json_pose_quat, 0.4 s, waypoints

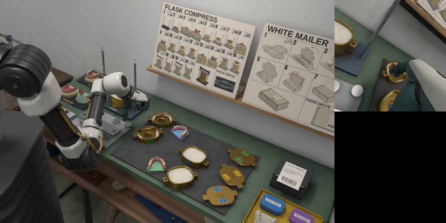R 464 -374 106, 0 0 -100, 77 -64 0, 94, tips 15 -8 124, 23 101 125, 6 102 125, -10 40 66, -22 39 59. Base. Camera -635 -529 934, 80 2 -59, 5 -100 5
{"arm": {"position": [0.464, -0.374, 0.106], "rotation": [0.000, -0.906, -0.423, -0.002], "gripper": 0.094, "thumb": [0.015, -0.008, 0.124], "index": [0.023, 0.101, 0.125], "middle": [0.006, 0.102, 0.125], "ring": [-0.010, 0.040, 0.066], "little": [-0.022, 0.039, 0.059]}, "base": [0.000, 0.000, 0.000]}

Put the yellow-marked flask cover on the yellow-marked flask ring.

{"arm": {"position": [0.379, -0.522, 0.094], "rotation": [0.001, -0.949, -0.316, 0.000], "thumb": [0.015, -0.009, 0.124], "little": [-0.021, 0.039, 0.059]}}
